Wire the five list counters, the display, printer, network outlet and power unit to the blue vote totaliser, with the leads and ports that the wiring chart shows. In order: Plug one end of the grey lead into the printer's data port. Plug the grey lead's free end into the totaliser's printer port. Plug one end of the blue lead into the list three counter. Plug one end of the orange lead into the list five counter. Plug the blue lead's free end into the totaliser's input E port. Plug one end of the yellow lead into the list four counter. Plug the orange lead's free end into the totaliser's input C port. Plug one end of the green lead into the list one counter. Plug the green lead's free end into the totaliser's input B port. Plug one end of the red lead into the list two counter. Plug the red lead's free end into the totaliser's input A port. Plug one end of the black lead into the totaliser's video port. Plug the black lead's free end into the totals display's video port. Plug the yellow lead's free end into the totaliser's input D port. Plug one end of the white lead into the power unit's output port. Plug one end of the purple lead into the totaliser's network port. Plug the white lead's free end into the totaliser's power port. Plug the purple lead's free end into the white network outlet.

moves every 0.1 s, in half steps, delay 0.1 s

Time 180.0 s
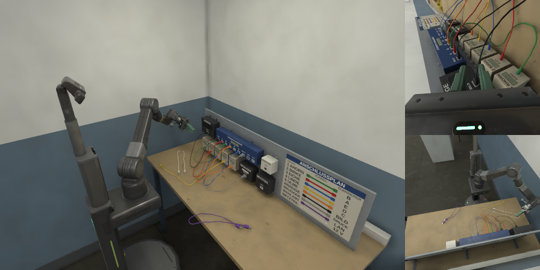C527 R480707668573549453465587535023e412630623

R416558456516450541500
R414560455511450543500
R414560455507448543500
R415558458502448544500
R415558458497448546500
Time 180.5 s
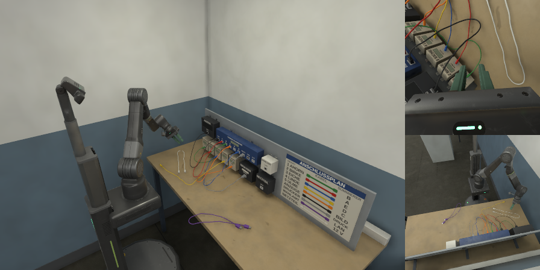C527 R454725656557582499419556514023e402607599

R419558460494446543500
R432548465501452537500
R446538472509458532500
R454532475512460530500
R458530477511464528500
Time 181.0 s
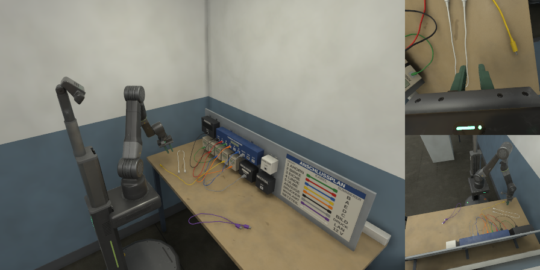C527 R436738648524595518407528477023e401604594

R462526481509470525500
R464524482508474524500
R464524482508474524500
R464524482508474524500
R465520484506476524500
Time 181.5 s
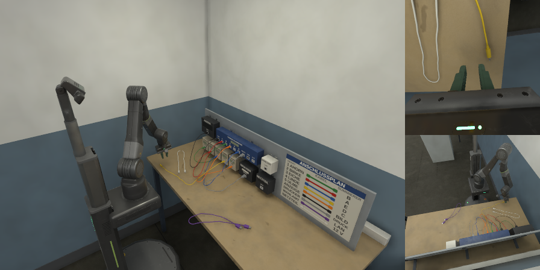C527 R425745642495595530413510452023e406604594

R471516486503480519500
R483508493500488511500
hold
hold
hold
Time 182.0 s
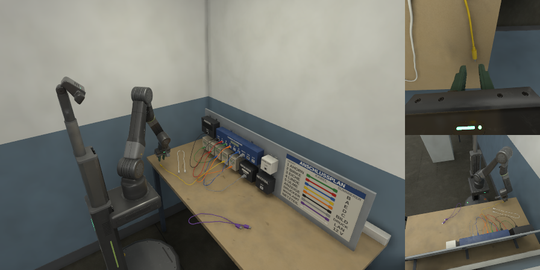C527 R419749640478593530420501441023e411607596

R497516497
R493532497501498503500
R490544498
R492548499500498500500
R494540500
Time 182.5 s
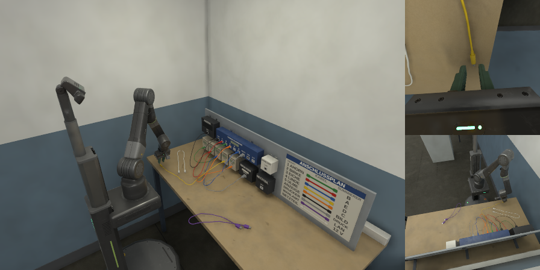C527 R418755640477592531420500440023e414611602

R498530499
R501516498
hold
hold
R500498496500500500476
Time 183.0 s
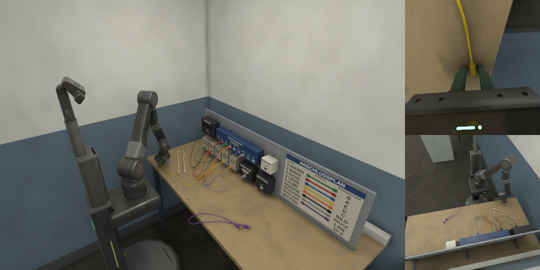C527 R417763641477593530421500439023e416616608

hold
hold
hold
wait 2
R499494497
R499478497
